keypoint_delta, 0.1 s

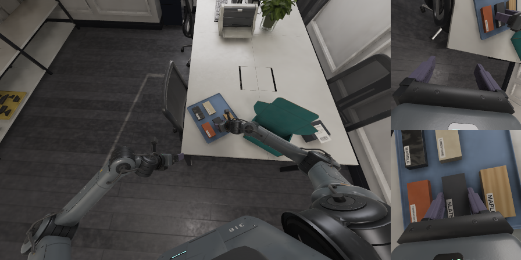R 171 830 377, -26 84 48, 88 0 48, 54. L -118 681 124, 31 89 32, 95 -31 -6, 94. Base. Camera 854, 0 93 37, 100 0 0

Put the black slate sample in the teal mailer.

R500488500509500505491500495 L500500500 B500500500
